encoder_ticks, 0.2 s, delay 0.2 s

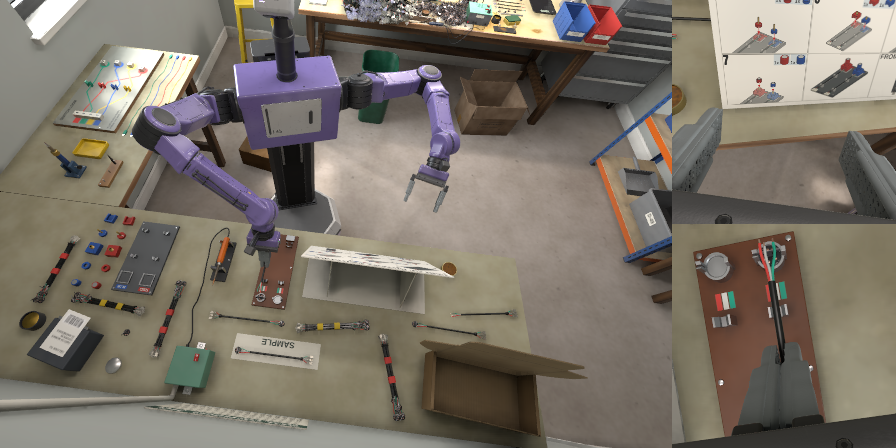R joints 127 28 40 107 73 61 75, 554 -175 78, 36 -13 -92, -33 -94 0, 5. L joints 107 105 75 121 95 51 -41, 492 371 179, 65 -46 -60, -58 -82 0, 94. Torso joints 743. Base. Camera 964 -84 1057, -45 15 -88, 22 97 6
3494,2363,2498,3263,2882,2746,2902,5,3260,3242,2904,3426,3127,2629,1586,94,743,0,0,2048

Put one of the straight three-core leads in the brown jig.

3482,2358,2495,3262,2870,2739,2921,0,3260,3242,2904,3426,3127,2629,1585,94,743,0,0,2048
